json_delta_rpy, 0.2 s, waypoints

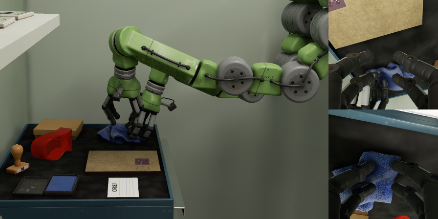R 626 -19 26, 34 5 -94, -30 95 -6, 22, tips 19 -19 147, 18 19 147, -18 19 146, -18 -20 147. L 656 114 109, 7 -30 -95, 98 -15 12, 27, tips 19 22 146, 18 -22 147, -18 -21 147, -18 21 146. Camera 483 1643 518, 3 -97 -24, -100 -4 2

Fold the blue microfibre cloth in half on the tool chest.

{"right": {"position": {"x": -0.3, "y": 1.4, "z": -3.1}, "rotation": {"roll": -2.3, "pitch": -0.6, "yaw": -0.4}, "grip": 0.06, "thumb": {"thumb_x": -0.1, "thumb_y": 7.4, "thumb_z": 0.0}, "index": {"index_x": 0.0, "index_y": -8.0, "index_z": -0.1}, "middle": {"middle_x": 0.0, "middle_y": -7.9, "middle_z": 0.0}, "ring": {"ring_x": 0.0, "ring_y": 8.1, "ring_z": 0.0}}, "left": {"position": {"x": 0.1, "y": 0.6, "z": 0.0}, "rotation": {"roll": 0.2, "pitch": 0.1, "yaw": 0.8}, "thumb": {"thumb_x": 0.0, "thumb_y": 0.3, "thumb_z": 0.7}, "index": {"index_x": 0.0, "index_y": -0.6, "index_z": 0.1}, "middle": {"middle_x": 0.0, "middle_y": 0.1, "middle_z": 0.1}, "ring": {"ring_x": 0.0, "ring_y": -0.1, "ring_z": 0.1}}}
